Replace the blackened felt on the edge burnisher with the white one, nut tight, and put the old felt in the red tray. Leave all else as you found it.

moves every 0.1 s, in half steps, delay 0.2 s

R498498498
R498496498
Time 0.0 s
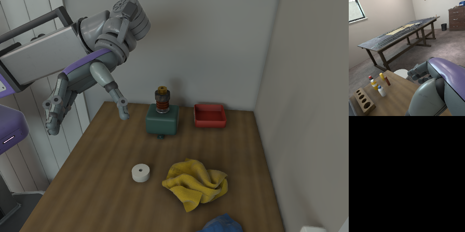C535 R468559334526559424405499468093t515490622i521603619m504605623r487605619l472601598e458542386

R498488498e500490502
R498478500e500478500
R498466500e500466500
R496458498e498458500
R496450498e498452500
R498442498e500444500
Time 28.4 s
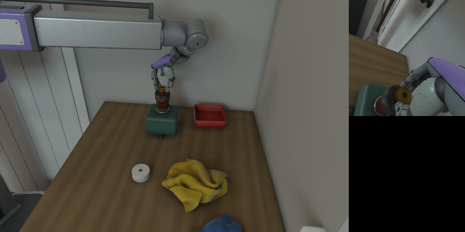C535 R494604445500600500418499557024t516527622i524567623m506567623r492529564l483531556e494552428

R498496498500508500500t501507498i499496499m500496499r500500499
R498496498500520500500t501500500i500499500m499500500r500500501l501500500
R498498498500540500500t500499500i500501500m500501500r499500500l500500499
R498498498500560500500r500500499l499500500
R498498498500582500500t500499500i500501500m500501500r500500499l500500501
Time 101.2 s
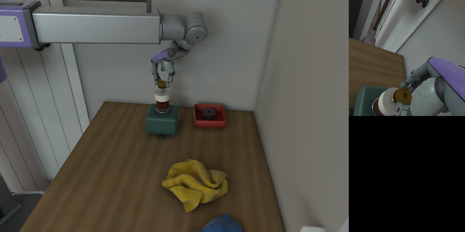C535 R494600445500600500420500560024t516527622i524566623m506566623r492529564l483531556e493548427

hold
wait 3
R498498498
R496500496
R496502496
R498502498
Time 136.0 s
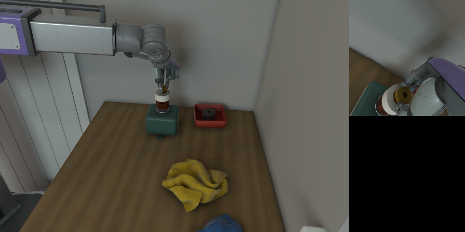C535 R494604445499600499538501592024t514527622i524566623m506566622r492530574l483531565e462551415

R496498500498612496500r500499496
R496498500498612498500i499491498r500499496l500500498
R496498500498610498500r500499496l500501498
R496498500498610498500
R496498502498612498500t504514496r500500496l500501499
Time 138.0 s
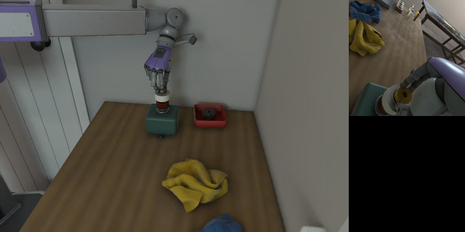C535 R493604445500600500458500409024t514527622i524567623m506566623r492528565l483531557e478552462

R500498500500460500500t500499500i500501500m500501500r500500499
R500498500500440500500r501500500
R498498498500416500500t500499500i500501500m500501500r501500500
R498498498500400500500i500501500m500501500
R498498498500392500500t501495500i500505500m500505500r499500500
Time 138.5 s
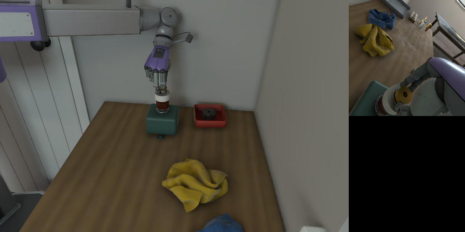C535 R494604445500600500482500402027t514526622i524569623m506567623r493528565l483531557e472552463

R498498500502390498500i500505499m500507499r499501505l499501504
R498498498502390498500t501497500i499503500r499501506l499501506
R496498498502390498500m500502500l500501510
R496498498502390500500m500499500r499502508l500501508
R498498498502390500500l500500505
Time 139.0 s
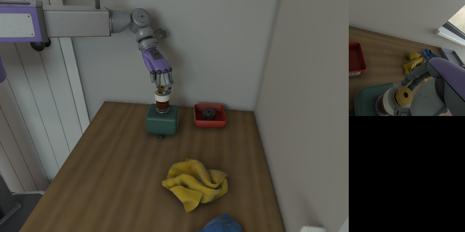C535 R494604445499600500567500426037t515522622i524573623m506574623r492529569l482532561e450551453

R498498496502390498500r500501503l500500504
R498500496502390498500r500501502l500500503
R498498496504390500500
R500498498504390500500
R502498498504390500500
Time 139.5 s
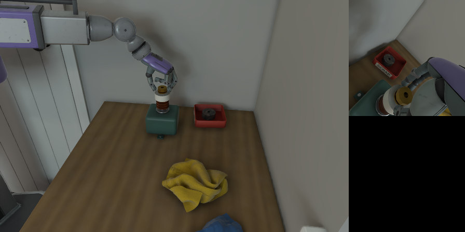C535 R493604445499600498599501512037t515521622i523573623m506573623r492531577l482532569e442551432

R500498498502390502500
R500496498502390502500
R498496500504390504500
R498498500504390504500
R500498498502390504500
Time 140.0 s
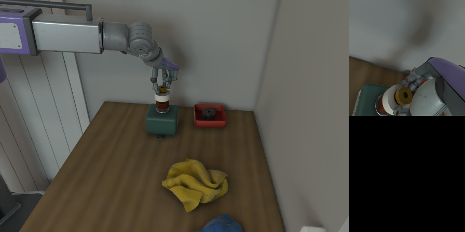C535 R494604445501600498548501588037t515522622i523573623m506573623r492532578l482532570e458551417

R500498498500388502500
R498496498500388504500
R498496500500390504500
R498496500500396504500
R498496500500432504500
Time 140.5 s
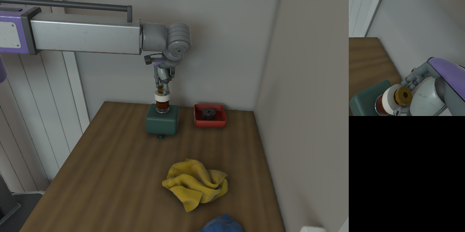C535 R494605445502600499455501589037t515522622i523573623m506573623r492532578l482532570e483552419

hold
hold
hold
hold
R498496500500508500500t500503500i500493499m500497500
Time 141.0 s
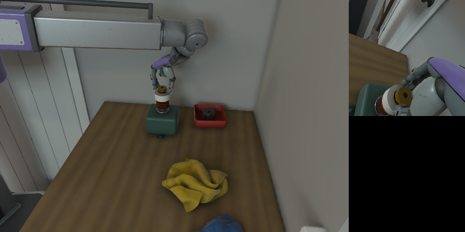C535 R494604445500600500418500557037t515522622i523573623m506573623r492532578l482532570e493552428

R498496498500518500500t500507500i500491499m500494500
R498498498500538500500t500510500i500493500m500491500
R498498498500560500500t500504500i500498500m500496500
R498498498500584500500t500498500i500502500m500496500
R498498498500600500500t501504498i500496499m500499499
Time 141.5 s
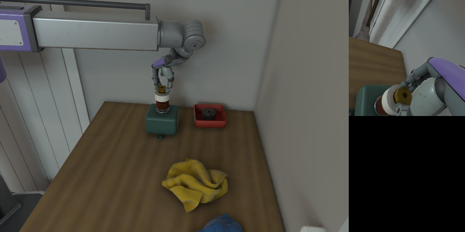C535 R494604445500600500430500571026t514526622i524567623m506567623r492532578l482532570e492552425

R496498498500608498500t502510497i499493499m500496499r500499497l501500498
R496498498500612498500t503516496i499491499m500495498r500499496l502499496
R496498498500612498500t503516496m500494498r500499496
R496498498500610498500r500499496l502499496
R496498500500610498500i499492498m500494498r500499496l502499496
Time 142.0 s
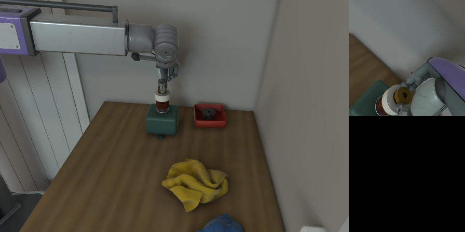C535 R494605445499600499511501599024t513527622i524566623m506566623r492531576l483531567e473552415

R496498500500612498500t504514496r500499496l501499496
R496498500500612498500r500499496l501499496
R496498500500612496500r500499496
R496498500498610496500r500499496l500500498
R496498502498610498500r500499496
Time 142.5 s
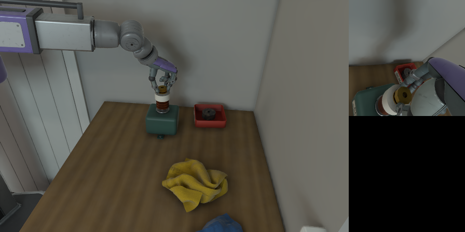C535 R494605445498600500588501548024t513527622i524566623m506566623r492529571l484530561e449551422

R496498502498612498500
R498498502498610498500t505514496r500500496l501501499
R498498502498612498500
R498498500498612500500
R500498500498612500500i498491498r500500497l500501499
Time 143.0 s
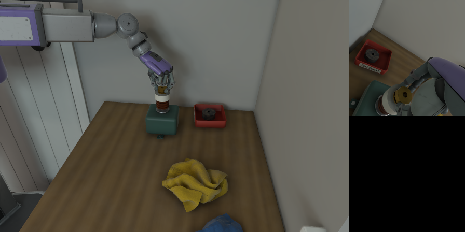C535 R494605445499600501590501457024t513527622i524566623m506566623r492528567l483530558e443551442

R500498502498612500500
R500498502498612500500
R500498500498612502500
R500498500498612502500
R500498500498604502500
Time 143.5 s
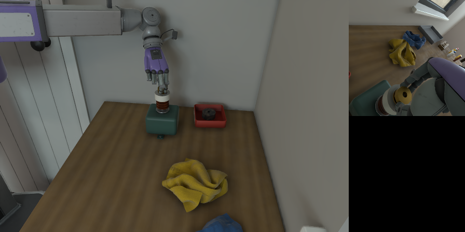C535 R493605445501600501516501401024t514527622i523567623m506566623r492528564l483531556e459552460

R500496500498568502500
hold
R500496498500506502500
hold
hold
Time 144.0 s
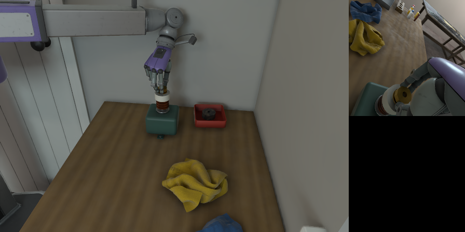C535 R493605445500600499458500409024t515527622i523567623m506566623r492528564l483531556e478552462

R500498498500492500500t501507498i500495499m500497499
R500498498500482500500t501500500i500501500m500499500r500500501
R500498498500460500500t500499500m500501500r500500501
R500498498500440500500m500501500r500500499
R500498498500416500500t500499500i500501500m500501500r500500499
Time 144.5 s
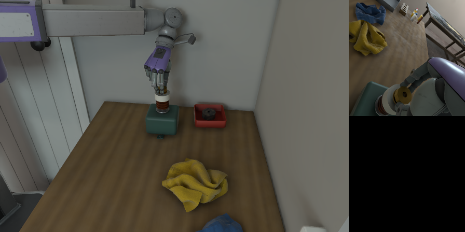C535 R493605445500600500465500406026t515526622i524568623m506566623r492528565l483531557e477552462

R498498500500400500500t500499500m500501500
R498498500500392498500t500495500i500505500m500506500r500500501
R498498500502390498500t500496500m500507500r500500504l499501504
R498498498502388498500t500498500r499502509l499500506
R496498498500388498500m500501500l499500510
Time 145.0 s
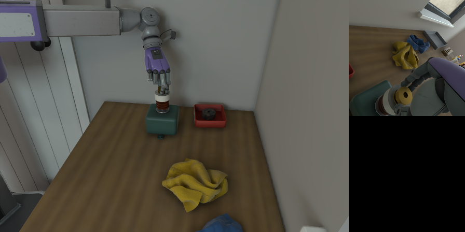C535 R494605445499600500542500409033t515523622i524571623m506571623r493528565l483531557e458552460

R496498498502390498500r499502508l500501507
R498498498502390500500l500501506
R498498496502392500500r500501503l500501502
R498498496502390500500l500500504
R498498496504390500500
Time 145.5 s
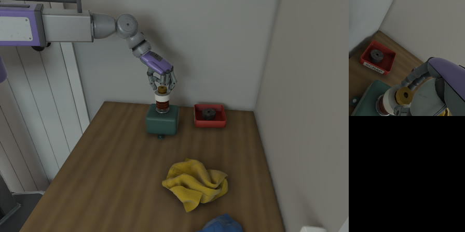C535 R494605445499600499599501484037t515522622i524573623m506574623r491531577l482532568e442551441

R500498498504390500500l500500502
R500498498504390500500
R500498500504390502500
R500496500504390502500
R500496500502388502500
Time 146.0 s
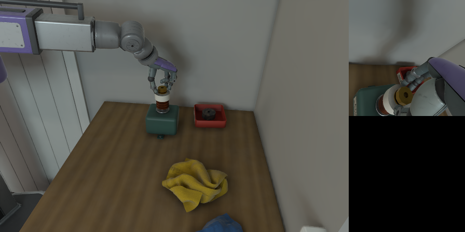C535 R493605445500600498571501571036t515522622i524573623m506574623r492531578l482532570e449551421

R500498498502388502500
R498498498502388504500
R498496498502388504500
R498496500500388504500
R498496500500390504500
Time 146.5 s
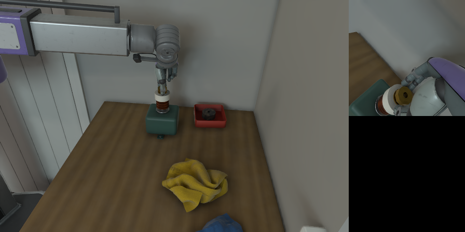C535 R494605445501600499482501598036t515522622i524573623m506574623r492531578l482532570e474552415

R498496500498398504500
R498496500500432504500
hold
R498496498
hold
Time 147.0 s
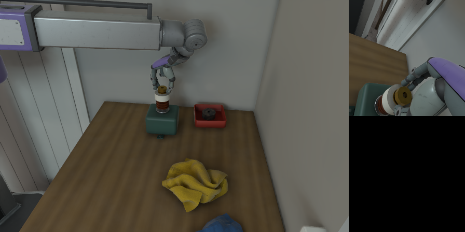C535 R494605445501600500418500558036t515522622i524573623m506574623r492531578l482532570e493552427

hold
R498498500498508500500t500504500i500495500m500496500
R498498498498518500500t500507500i500493500m500493500
R498498498500538500500t500507500i500493500m500494500
R498498498500560500500t500501500i500493500m500494500
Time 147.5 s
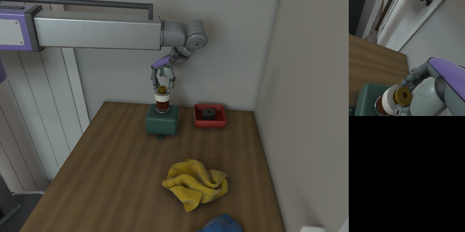C535 R494605445500600499420500560032t515524622i524571623m506571623r492531578l482532570e493552428

R496498498500584500500t501501500i500497500m500497500
R496498498500600498500t502507498i499496499m500498499
R498498498500610498500t503513497i499494499m500496498r500499496l501500497
R498498498502612498500t503517495i499493498m500495497l502499496
R496498498502612498500t503515495i499492498r500499496
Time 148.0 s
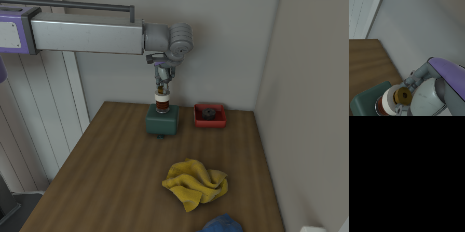C535 R494605445499600499472501596025t514526622i524566623m506566623r492531578l482532570e483552418

R496498498500610498500t503516495i499491498m500494498r500499496l502500496
R496498500500610498500m500493498r500499496l501499496
R496496500500612498500t504515496r500499496l501499496
R496498500500612498500r500499496l501499496
R496498500498612496500r500499496
